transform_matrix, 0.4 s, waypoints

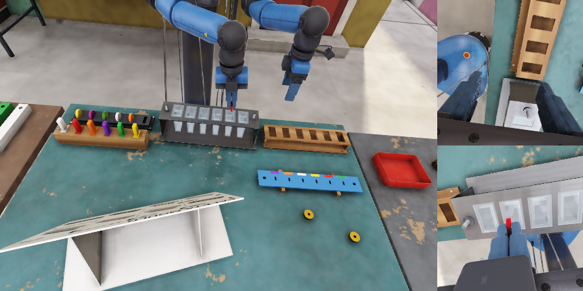R 428 153 165, 0 12 -99, -3 -99 -12, 6. L 372 343 195, 0 0 -100, 100 -3 0, 72. Base. Camera 1032 87 692, -62 4 -78, -3 100 8
right matrix: 1.000 -0.028 0.000 0.428 -0.028 -0.993 0.118 0.153 -0.003 -0.118 -0.993 0.165; gripper: 0.006
left matrix: 0.031 1.000 0.001 0.372 1.000 -0.031 0.005 0.343 0.005 0.001 -1.000 0.195; gripper: 0.072
base: 0.000 0.000 0.000

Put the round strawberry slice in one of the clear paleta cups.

right matrix: 1.000 -0.028 0.000 0.429 -0.028 -0.993 0.117 0.153 -0.003 -0.117 -0.993 0.139
left matrix: 0.031 1.000 0.001 0.373 1.000 -0.031 0.004 0.343 0.004 0.001 -1.000 0.195
